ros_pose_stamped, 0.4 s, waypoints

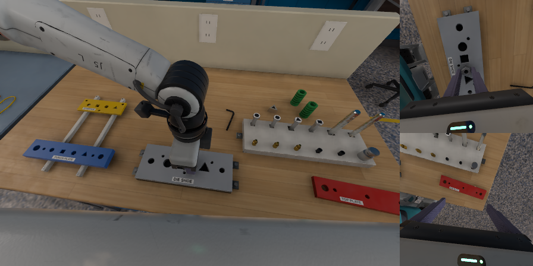R 220 -463 201, 0 0 -100, 0 -100 0, 128. L 308 30 45, 0 0 -100, 99 -11 0, 31. Camera 141 3 448, 56 2 -83, 4 -100 0
right_pose: {position: {x: 0.2200, y: -0.4628, z: 0.2008}, orientation: {x: -1.000, y: 0.000, z: 0.000, w: 0.000}}
right_gripper: {position: 0.1280}
left_pose: {position: {x: 0.3078, y: 0.0297, z: 0.0447}, orientation: {x: -0.744, y: -0.668, z: 0.003, w: 0.000}}
left_gripper: {position: 0.0313}

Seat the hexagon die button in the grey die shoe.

right_pose: {position: {x: 0.2197, y: -0.4628, z: 0.2007}, orientation: {x: -1.000, y: -0.001, z: 0.000, w: 0.000}}
left_pose: {position: {x: 0.3077, y: 0.0301, z: 0.0449}, orientation: {x: -0.742, y: -0.671, z: 0.003, w: 0.000}}
left_gripper: {position: 0.0003}
